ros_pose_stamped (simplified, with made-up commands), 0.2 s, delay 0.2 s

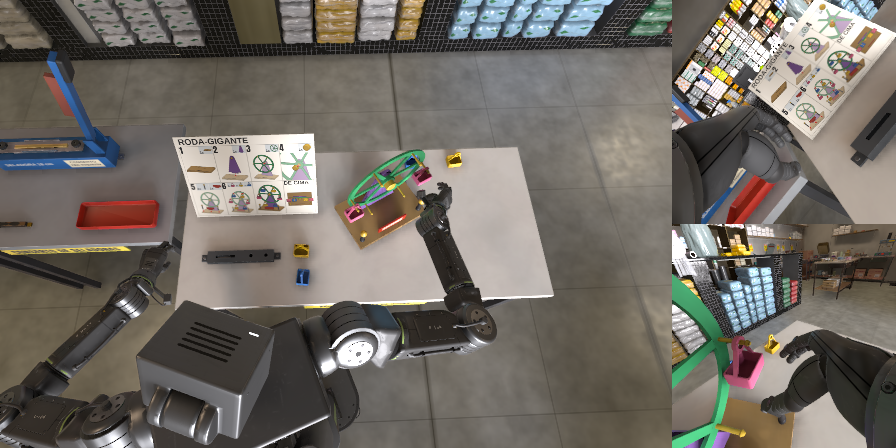R 394 -641 180, 69 1 -73, 2 -100 1, 59, tips 12 3 105, 20 75 105, 6 76 105, -8 33 55, -18 33 50. L 496 178 162, 37 -9 -93, -78 52 -36, 28, tips 13 -19 104, 20 -59 105, 5 -60 105, -8 -34 55, -18 -32 50. Base. Camera 33 -164 1228, 33 -14 -93, -38 -93 1
right_pose: {position: {x: 0.3938, y: -0.6407, z: 0.1801}, orientation: {x: -0.929, y: -0.013, z: -0.371, w: 0.000}}
right_gripper: {position: 0.0593}
right_thumb: {thumb_x: 0.0123, thumb_y: 0.0034, thumb_z: 0.1047}
right_index: {index_x: 0.0204, index_y: 0.0751, index_z: 0.1053}
right_middle: {middle_x: 0.0056, middle_y: 0.0756, middle_z: 0.1053}
right_ring: {ring_x: -0.0081, ring_y: 0.0334, ring_z: 0.0551}
right_little: {little_x: -0.0175, little_y: 0.0327, little_z: 0.0498}
left_pose: {position: {x: 0.4965, y: 0.1776, z: 0.1616}, orientation: {x: -0.474, y: 0.859, z: -0.132, w: 0.140}}
left_gripper: {position: 0.0280}
left_thumb: {thumb_x: 0.0125, thumb_y: -0.0189, thumb_z: 0.1044}
left_index: {index_x: 0.0198, index_y: -0.0593, index_z: 0.1053}
left_middle: {middle_x: 0.0051, middle_y: -0.0597, middle_z: 0.1051}
left_ring: {ring_x: -0.0084, ring_y: -0.0336, ring_z: 0.0553}
left_little: {little_x: -0.0177, little_y: -0.0322, little_z: 0.0496}
base: {forward: 0.0000, left: 0.0000, turn_left: 0.000}

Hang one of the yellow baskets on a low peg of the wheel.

right_pose: {position: {x: 0.3845, y: -0.6273, z: 0.1425}, orientation: {x: -0.929, y: 0.019, z: -0.371, w: -0.012}}
right_gripper: {position: 0.0592}
right_thumb: {thumb_x: 0.0124, thumb_y: 0.0033, thumb_z: 0.1046}
right_index: {index_x: 0.0203, index_y: 0.0752, index_z: 0.1053}
right_middle: {middle_x: 0.0056, middle_y: 0.0758, middle_z: 0.1053}
right_little: {little_x: -0.0178, little_y: 0.0332, little_z: 0.0494}
left_pose: {position: {x: 0.4964, y: 0.1776, z: 0.1615}, orientation: {x: -0.474, y: 0.859, z: -0.132, w: 0.140}}
left_gripper: {position: 0.0277}
left_thumb: {thumb_x: 0.0126, thumb_y: -0.0188, thumb_z: 0.1044}
left_index: {index_x: 0.0197, index_y: -0.0589, index_z: 0.1053}
left_ring: {ring_x: -0.0085, ring_y: -0.0341, ring_z: 0.0554}
left_little: {little_x: -0.0182, little_y: -0.0324, little_z: 0.0493}
base: {forward: -0.0001, left: -0.0002, turn_left: 0.000}
